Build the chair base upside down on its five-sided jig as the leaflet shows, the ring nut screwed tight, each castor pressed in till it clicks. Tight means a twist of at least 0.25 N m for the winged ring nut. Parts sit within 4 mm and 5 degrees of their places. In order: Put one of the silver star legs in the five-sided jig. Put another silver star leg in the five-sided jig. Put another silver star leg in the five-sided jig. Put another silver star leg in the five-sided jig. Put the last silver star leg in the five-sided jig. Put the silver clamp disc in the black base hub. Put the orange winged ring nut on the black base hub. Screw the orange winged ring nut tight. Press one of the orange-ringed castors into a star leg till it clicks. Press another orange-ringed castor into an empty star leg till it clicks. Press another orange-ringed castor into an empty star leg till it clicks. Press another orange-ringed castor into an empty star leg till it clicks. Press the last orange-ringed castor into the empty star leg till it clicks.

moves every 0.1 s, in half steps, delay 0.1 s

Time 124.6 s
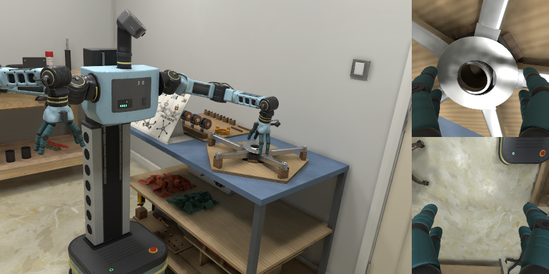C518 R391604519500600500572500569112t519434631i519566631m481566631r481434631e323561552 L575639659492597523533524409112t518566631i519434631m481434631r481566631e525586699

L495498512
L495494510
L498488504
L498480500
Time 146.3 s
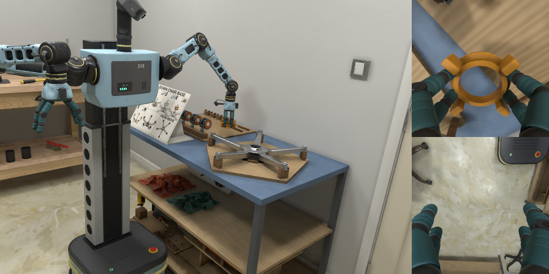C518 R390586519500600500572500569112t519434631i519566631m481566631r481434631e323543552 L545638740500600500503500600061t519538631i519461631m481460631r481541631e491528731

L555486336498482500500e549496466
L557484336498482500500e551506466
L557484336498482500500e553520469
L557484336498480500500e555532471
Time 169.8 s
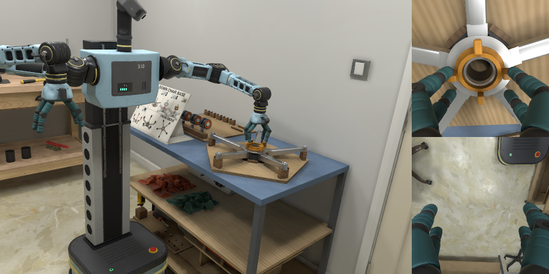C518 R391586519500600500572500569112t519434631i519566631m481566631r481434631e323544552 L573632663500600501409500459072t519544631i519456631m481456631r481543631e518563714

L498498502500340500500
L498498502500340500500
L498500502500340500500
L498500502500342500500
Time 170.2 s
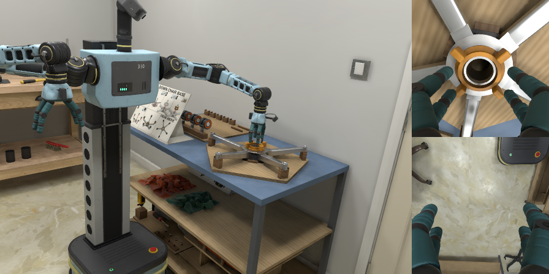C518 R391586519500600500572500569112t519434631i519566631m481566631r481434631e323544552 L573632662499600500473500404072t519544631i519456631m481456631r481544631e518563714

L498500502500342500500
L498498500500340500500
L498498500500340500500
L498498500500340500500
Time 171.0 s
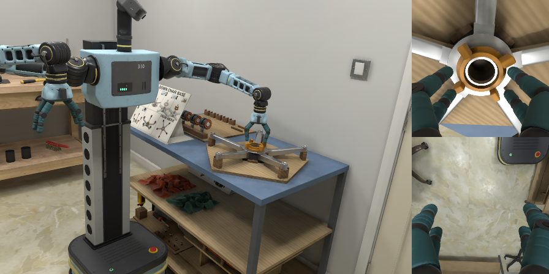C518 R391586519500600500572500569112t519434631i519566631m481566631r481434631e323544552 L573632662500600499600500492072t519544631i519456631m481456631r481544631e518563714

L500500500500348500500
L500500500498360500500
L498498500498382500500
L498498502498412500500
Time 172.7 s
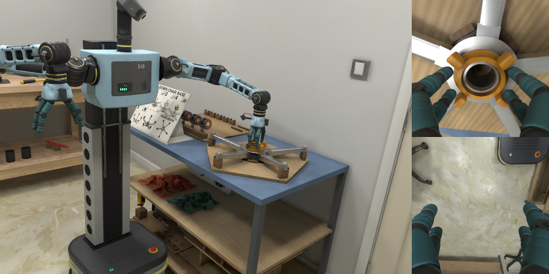C518 R391586519500600500572500569112t519434631i519566631m481566631r481434631e323544552 L573637662500600499543501590072t519544631i519456631m481456631r481544631e518565713

L498516502500582500500
L498508502500610500500
L498504500500630500500i500501500
L498502500500642500500
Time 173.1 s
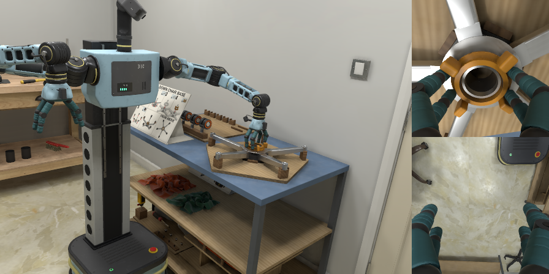C518 R390586519500600500572500569112t519434631i519566631m481566631r481434631e323544552 L573640663500600499579501562073t519544631i519455631m481456631r481544631e518567713

L498500500500650500500
L500500500500652500500
L500500500500654500500
L498500500500654500500
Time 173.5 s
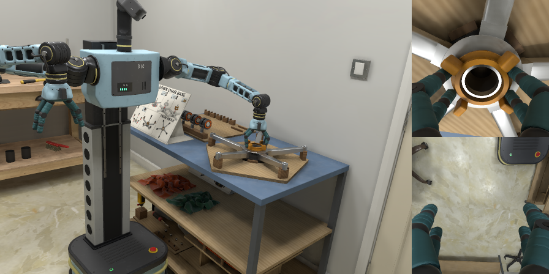C518 R391586519500600500572500569112t519434631i519566631m481566631r481434631e323544552 L573640662499600500599501485073t519545631i519456631m481456631r481544631e518567713

L498500502500654500500t499499499
L498500502500654500500
L498500502500654500500
L498500502500654500500
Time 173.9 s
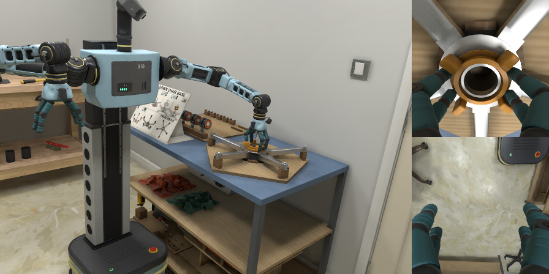C518 R391586519500600500572500569112t519434631i519566631m481566631r481434631e323544552 L573641662499600500554501416072t518544631i519456631m481456631r481544631e518567712

L498500500500654500500
L498500500498654500500
L498500500498654500500t501500501
L498500502498654500500
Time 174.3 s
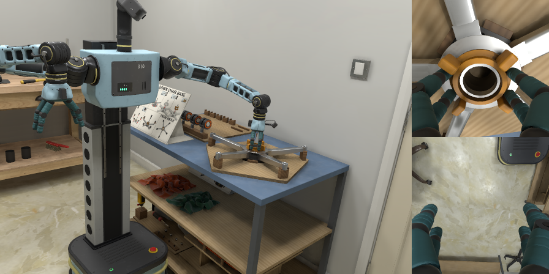C518 R391586519500600500572500569112t519434631i519566631m481566631r481434631e323544552 L573641662499600501472500404072t518544630i519456631m481456631r481544631e519567712

L498500502500650498500
L498500502500638498500
L498500500500622500500
L500500500500600500500t500501500
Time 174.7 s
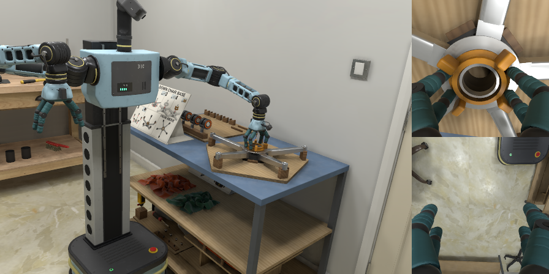C518 R391586519500600500572500569112t519434631i519566631m481566631r481434631e323544552 L573641663500600501411501454072t519543631i519456631m481456631r481544631e518566712

L500500500500584500500
L500500500500570500500
L498500500500562500500
L498500500500558500500i500501500
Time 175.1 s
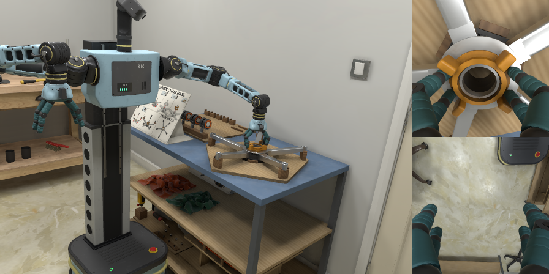C518 R391586519500600500572500569112t519434631i519566631m481566631r481434631e323544552 L573641663500600501400500499072t519544631i519456631m481456631r481544631e518566712

L498500500500556500500m500501499
L498498500500552500500
L498498500500548500500t499500500
L498498500500538500500i500503500
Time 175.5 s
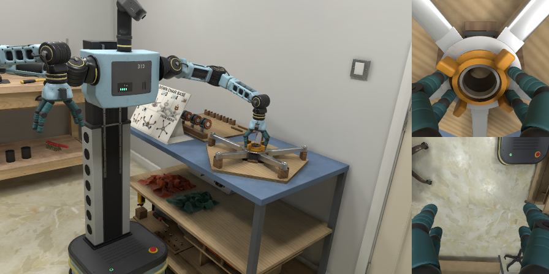C518 R391586519500600500572500569112t519434631i519566631m481566631r481434631e323544552 L573641663500600500404500528074t519544631i519454631m481456631r481545631e518566713

L496498500500528500500m500499501
hold
Li500504501r500497500
Li500505501
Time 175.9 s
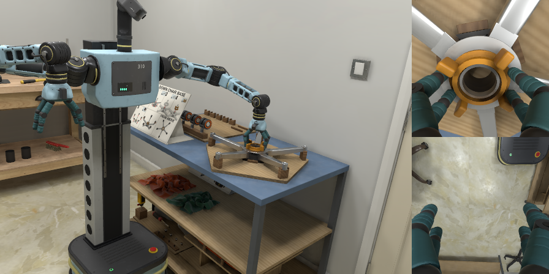C518 R391586519500600500572500569112t519434631i519566631m481566631r481434631e323544552 L573641663500600500409500541074t518544631i519454631m481456631r481546631e518566713

Lr500496500
Li500506501
Lt501500500i500507500
L496500498500502500500r500495500
L496500498500498500500
L496496500500492500500i500507500m500500499
L496488500500486500500i500508500r500495500
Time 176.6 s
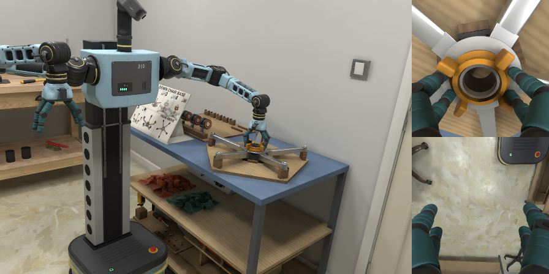C518 R391586519500600500572500569112t519434631i519566631m481566631r481434631e323544552 L573641663501600500408501539074t519544631i519454631m481456631r481545631e518566713

L496476500500482500500r500495500
L498460502500480500500
L495448508500474500500
L496444518500466500500m500500501r500502500
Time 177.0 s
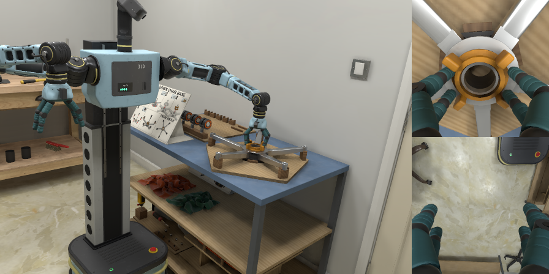C518 R391586519500600500572500569112t519434631i519566631m481566631r481434631e323544552 L573637663501600500405500530069t519544631i519459631m481456631r481541631e518565713

L495452534500450500500i500501500r500503500
L496464550500430500500i500496500
L494476566500410502500i500495500
L493486578500394502500i500495500
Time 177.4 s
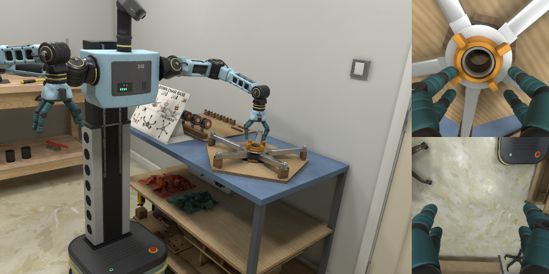C518 R390586519500600500572500569112t519434631i519566631m481566631r481434631e323544552 L573630668501600501400501501068t519544631i519460631m481456631r481543631e517558716

L491490583498384502500
L492492586500380500500
L492492588500378500500
L492492588500378500500
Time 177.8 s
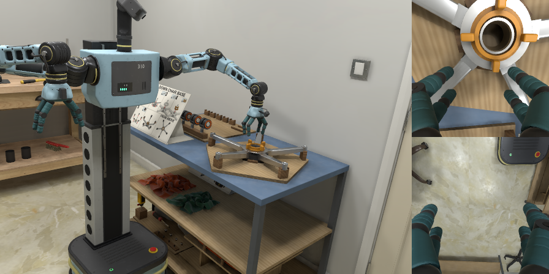C518 R391586519500600500572500569112t519434631i519566631m481566631r481434631e323544552 L571629681500600500419500442072t519544631i519456631m481456631r481543631e513546720

L492492588500378500500t500498500i500503500m500502500r500496500e475454514
L492494588500378500500t500491499i500513499m500513499r500486499
L492494588500378500500t500497500i500505500m500504500r500495500
L490494587500378500500t500489499i500517498m500517498r500484498
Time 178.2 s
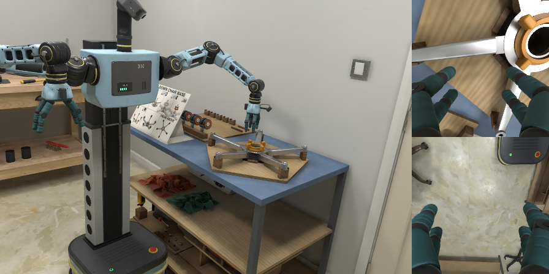C518 R391586519500600500572500569112t519434631i519566631m481566631r481434631e323543552 L570628694500600500473500404062t519540631i519462631m481461631r481537631e509538722

L490494587500378500500t500502500i500495500m500496500r500506500
L490492585500378500500
L492492588500378500500
L492492588500378500500i500495500
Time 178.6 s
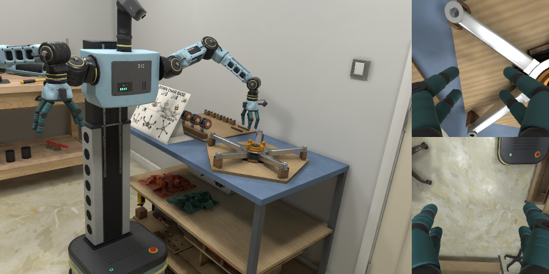C518 R391586519500600500572500569112t519434631i519566631m481566631r481434631e323543552 L569627708500600499540499408061t519539631i519462631m481462631r481538631e506533723

L492494586500380500500
L492494586500380500500
L492494586502378500500
L492494588502378500500
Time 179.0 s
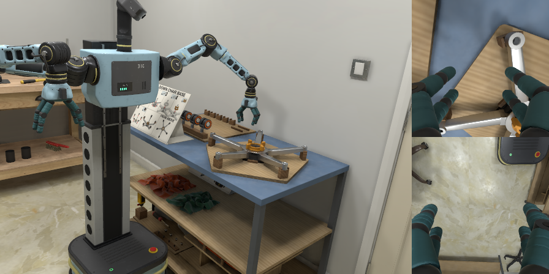C518 R391586519500600500572500569112t519434631i519566631m481566631r481434631e323543552 L568626722500600499588499453065t519541631i519459631m481459631r481541631e504529723

L492492588502378500500
L490492587502378500500
L492492586502378500500
L492494586502378500500
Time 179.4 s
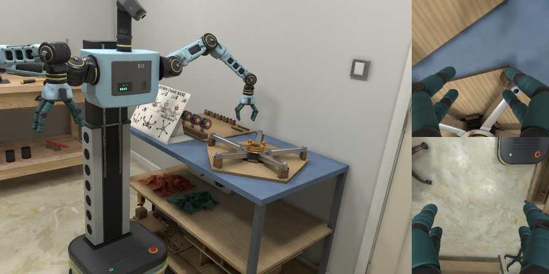C518 R391586519500600500572500569112t519434631i519566631m481566631r481434631e323543552 L567625736500600500598500519065t519541631i519459631m481459631r481541631e504528722

L492494586502380500500
L492494586502382500500
L493494582502386500500
L491494578502392500500
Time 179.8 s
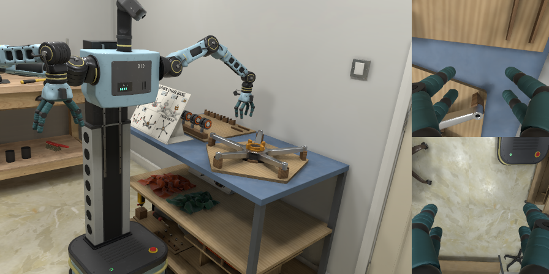C518 R391586519500600500572500569112t519434631i519566631m481566631r481434631e323543552 L566625749500600501565500576065t519541631i519459631m481459631r481541631e506530722

L494494568502404498500
L493496556502420500500
L496496542502438500500
L495498530500458500500
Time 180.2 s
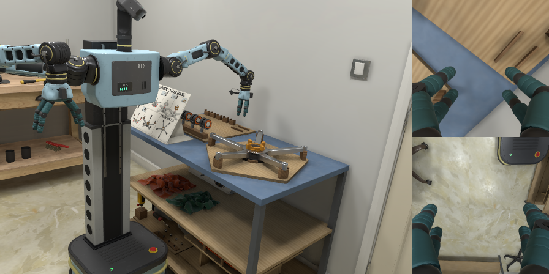C518 R391586519500600500572500569112t519434631i519566631m481566631r481434631e323543552 L565624760499600501518499598065t519541631i519459631m481459631r481541631e508534722

L498496518500474498500
L497498510
hold
hold
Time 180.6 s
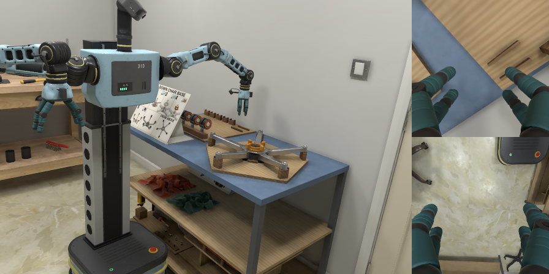C518 R391586519500600500572500569112t519434631i519566631m481566631r481434631e323543552 L565624763499600501503499600065t519541631i519459631m481459631r481541631e509537722

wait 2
B501499506
B503497517
B506494530
B509491542
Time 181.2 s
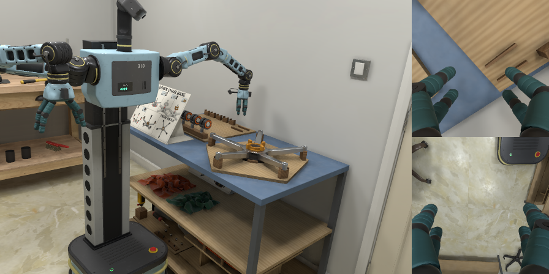C518 R393586519500600500571500570112t519434631i519566631m481566631r481434631e325543550 L562624766499600501501499600065t519541631i519459631m481459631r481541631e507536723

B511489552
B513488561
B514487569
B516486576
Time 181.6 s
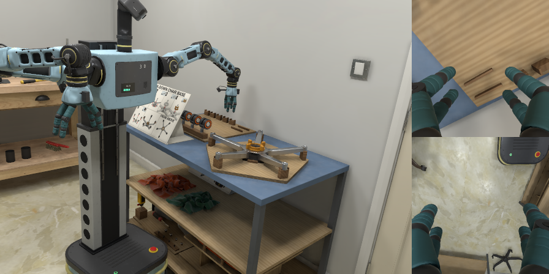C518 R411586512500600500560500580112t519434631i519566631m481566631r481434631e339543533 L544624780499600501487499599065t519541631i519459631m481459631r481541631e495536731

B516485580
B517484581
B517484581
B517485579
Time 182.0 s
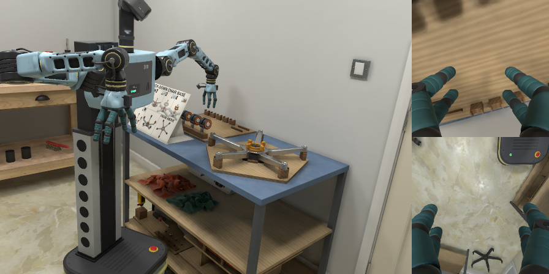C518 R442586507500600500541500591112t519434631i519566631m481566631r481434631e367543512 L511624799499600501465499594065t519541631i519459631m481459631r481541631e475536739

B515486575
L500500500 B514487568
B512488560
B511490551
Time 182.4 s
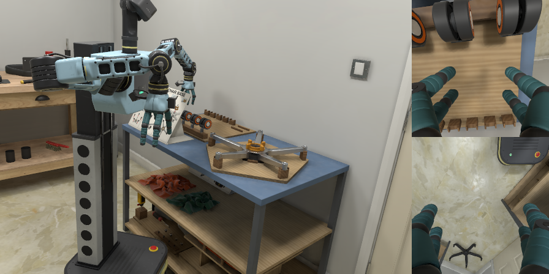C518 R472586509499600500520500598112t519434631i519566631m481566631r481434631e398543497 L476624808499600500446499584065t519541631i519459631m481459631r481541631e454536743

B508492540
B506494528
B503497515
hold
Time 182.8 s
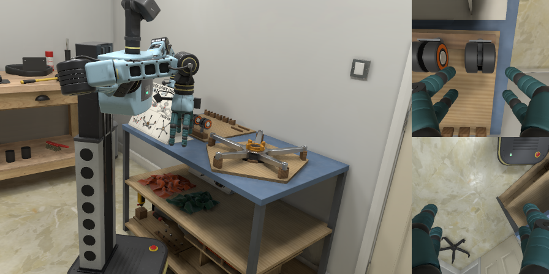C518 R489586513499600500508500600112t519434631i519566631m481566631r481434631e416543492 L457624810499600500436499577065t519541631i519459631m481459631r481541631e442536743

hold
hold
hold
hold
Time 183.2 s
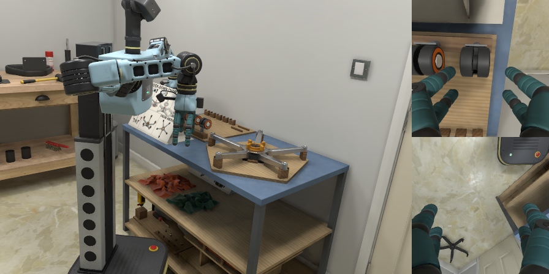C518 R489586513500600500507500600112t519434631i519566631m481566631r481434631e417543492 L455624811499600500435499576065t519541631i519459631m481459631r481541631e441536743

L503496497
L506496497500502500500
L510500496
L510510493501504501500
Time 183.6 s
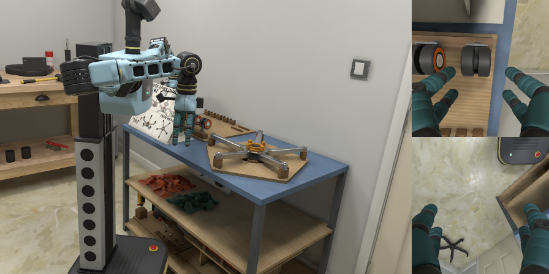C518 R489586513500600500507500600112t519434631i519566631m481566631r481434631e417543492 L455624811499600500435499576065t519541631i519459631m481459631r481541631e441536743

L505526490
L496540487
L488550484500502500500
L481552482
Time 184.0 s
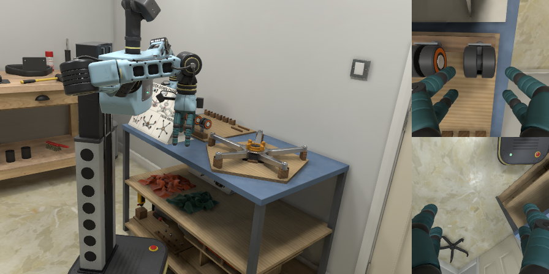C518 R490586513500600500507500600112t519434631i519566631m481566631r481434631e417543492 L457627810498600501437498577065t519541631i519459631m481459631r481541631e442537743

L481548485
L484540485
L488530490
L492520494
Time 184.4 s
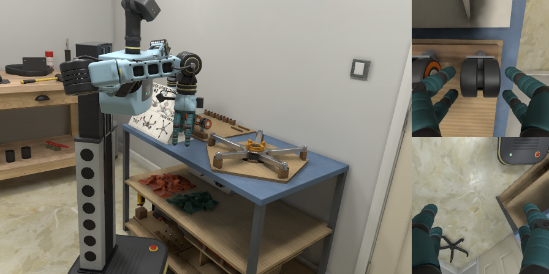C518 R489586513500600500507500600112t519434631i519566631m481566631r481434631e417543492 L454635807498600500437499578065t519541631i519459631m481459631r481541631e441539743

hold
hold
L499500499
Lt500494500i500506500m500506500r500493500
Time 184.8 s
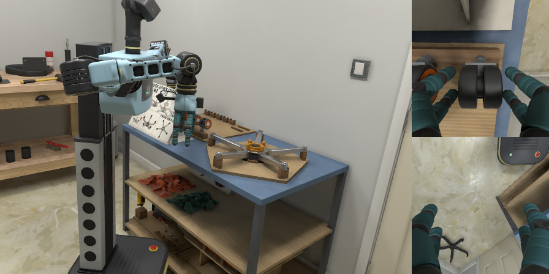C518 R489586513500600500507500600112t519434631i519566631m481566631r481434631e417543492 L453638807498600501437499578065t519541631i519459631m481459631r481541631e441540744

Lt500487500i500512500m500512500r500487500
Li500512500
Lt500489500i500512500m500512500r500488500
Lt500498499i500505499m500505499r500496499
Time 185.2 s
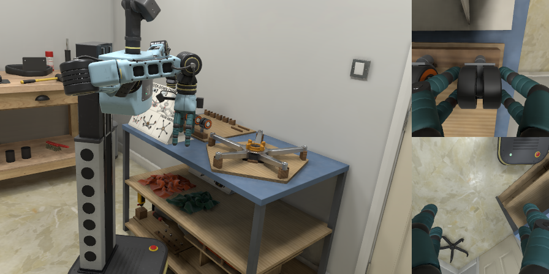C518 R489586513500600500507500600112t519434631i519566631m481566631r481434631e417543492 L453638806498600501437498578046t519530631i519468631m481468631r481531631e441540744

Lt500487496i500521494m500521494r500480494
Lt500476492i500537485m500537485r500465486
Lt500472489i500543480m500542480r500458480
Lr500459481
L499494499
L499490499
L500480500
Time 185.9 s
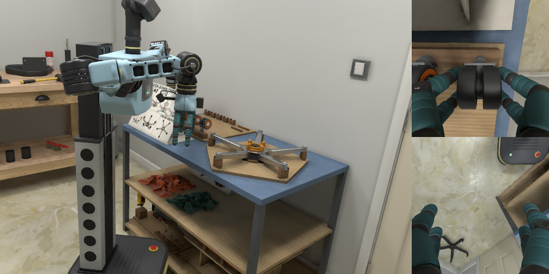C518 R489586513500600500507500600112t519434631i519566631m481566631r481434631e417543492 L453638807498600501437498578042t519528630i519470631m481470631r481529630e441540744

L501470499
L504460502
L508452506
L518444513
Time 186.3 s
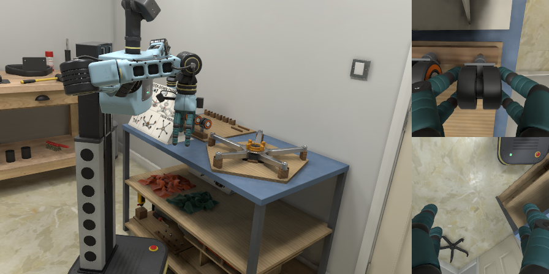C518 R489586513500600500507500600112t519434631i519566631m481566631r481434631e417543492 L454633807498600501437498578042t519528630i519470631m481470631r481529630e441538743

L525440521
L530442524
L530448524
L526456519
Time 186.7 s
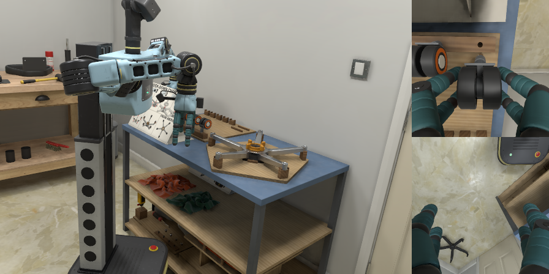C518 R489586513500600500507500600112t519434631i519566631m481566631r481434631e417543492 L458624810498600501437498578042t519528630i519470631m481470631r481529630e442536743

L519466515
L511478509
hold
hold
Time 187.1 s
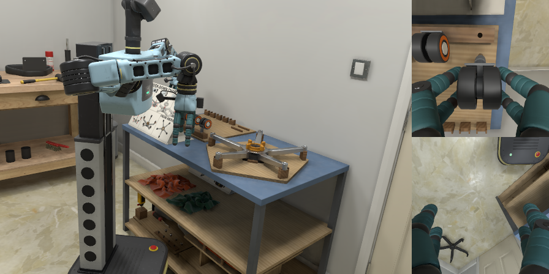C518 R490586513500600500507500600112t519434631i519566631m481566631r481434631e417543492 L461619813498600501437498578042t519528630i519470631m481470631r481529630e443538743

hold
hold
L503492492501508499500
L509484481501520499500
L523468463501542499500
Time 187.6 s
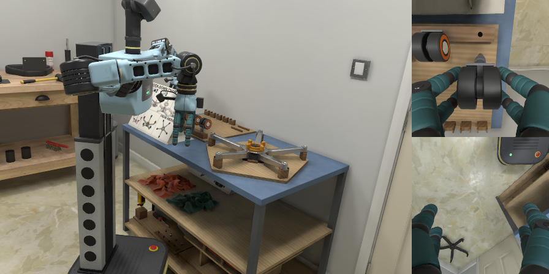C518 R490586513500600500507500600112t519434631i519566631m481566631r481434631e417543492 L461619812498600501439498579042t519528630i519470631m481470631r481529630e443538743

L535452443500562500500
L546442423499586499500
L555442406499604499500
L561454395499618499500
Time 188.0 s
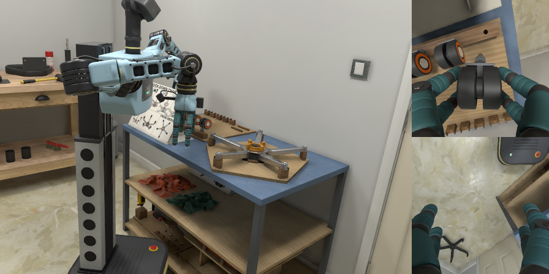C518 R490586513500600500507500600112t519434631i519566631m481566631r481434631e417543492 L467613804499600502469498595042t519528630i519470631m481470631r481529630e442527739

L562468391499624499500
L562480388499626499500
L562490388496626498500
L561494386496626498500
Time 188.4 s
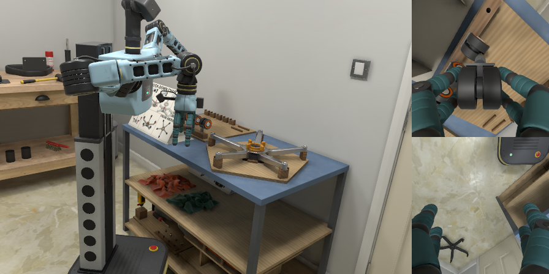C518 R490586513500600500507500600112t519434631i519566631m481566631r481434631e417543492 L477608787501600502535498593042t519528630i519470631m481470631r481529630e437516733

L560496388496626498500
L558498386497626500500
L555498386497626500500
L555498386497626500500t499474491
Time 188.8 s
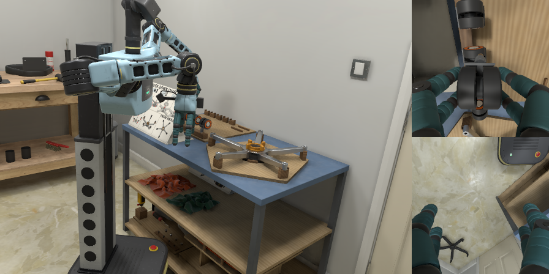C518 R490586513500600500507500600112t519434631i519566631m481566631r481434631e417543492 L487607769501600500587500549042t519528630i519470631m481470631r481529630e434513731

L554498385497626500500
L553498383497626500500
L550498383497624500500
L548498384497624500500
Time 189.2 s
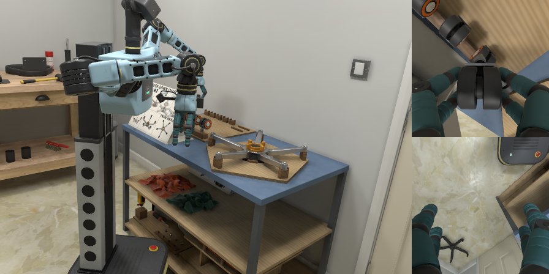C518 R490586513500600500507500600112t519434631i519566631m481566631r481434631e417543492 L496607751499600499598500482042t518528630i519470631m481470631r481529630e433514731

L547498383497624503500
L547500383499626501500
L544502383499626501500
L543508381499624501500
